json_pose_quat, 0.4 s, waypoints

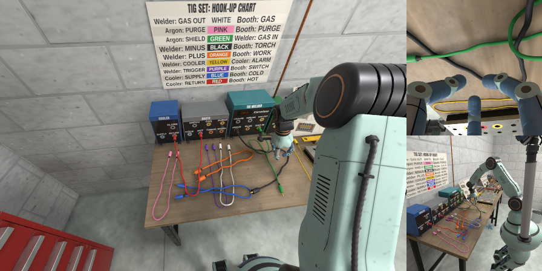R 434 -234 94, -12 -22 -97, 69 -72 8, 25, tips 0 -21 147, 18 10 147, -18 11 146. Base. Head -8 46. Camera 52 199 685, 69 -10 -72, -14 -99 0
{"arm": {"position": [0.434, -0.234, 0.094], "rotation": [0.083, 0.922, 0.364, -0.098], "gripper": 0.025, "thumb": [0.000, -0.021, 0.147], "index": [0.018, 0.010, 0.147], "middle": [-0.018, 0.011, 0.146]}, "base": [0.000, 0.000, 0.000], "head": [-0.138, 0.803]}

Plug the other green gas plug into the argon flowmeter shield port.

{"arm": {"position": [0.393, -0.236, 0.092], "rotation": [0.068, 0.992, 0.052, -0.090], "index": [0.019, 0.011, 0.147]}}
